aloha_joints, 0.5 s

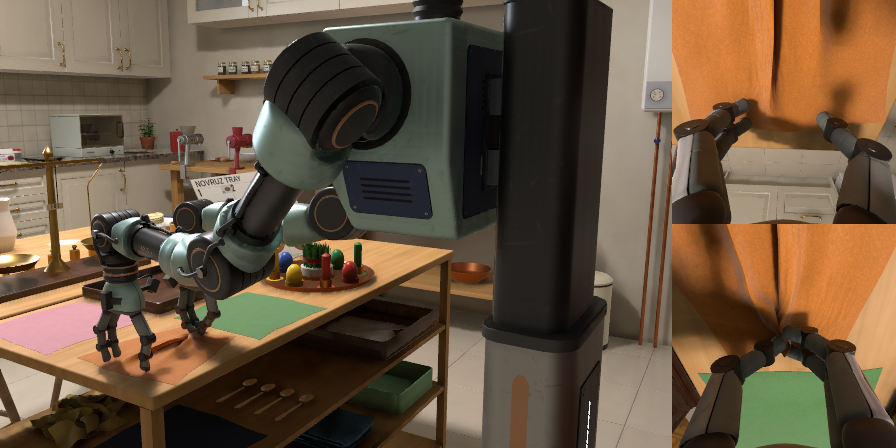R joints 44 -14 46 -8 -91 9, 619 -100 775, 0 3 -100, 100 0 0, 0, tips 0 -6 142, 12 6 144, -12 8 144. L joints 39 -15 55 -11 -94 9, 606 92 782, 2 -3 -100, -100 0 -2, 73, tips 0 46 146, 12 -45 147, -12 -44 147. Torso joints 691. Base. Camera -322 814 1226, 54 -82 -18, -84 -55 0
[0.678, -0.268, 0.967, -0.185, -1.637, 0.156, 0.58, 0.000, 0.046, 0.146, 0.012, -0.045, 0.147, -0.012, -0.044, 0.147, 0.762, -0.236, 0.807, -0.143, -1.581, 0.158, 0.00, 0.000, -0.006, 0.142, 0.012, 0.006, 0.144, -0.012, 0.008, 0.144, 0.691, 0.000, 0.000, 0.000]

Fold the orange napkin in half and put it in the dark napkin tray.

[0.679, -0.266, 0.952, -0.182, -1.623, 0.157, 0.58, 0.000, 0.046, 0.146, 0.012, -0.045, 0.147, -0.012, -0.045, 0.147, 0.764, -0.234, 0.792, -0.141, -1.570, 0.159, 0.00, 0.000, 0.009, 0.133, 0.012, -0.007, 0.138, -0.012, -0.003, 0.139, 0.691, 0.000, 0.000, 0.000]
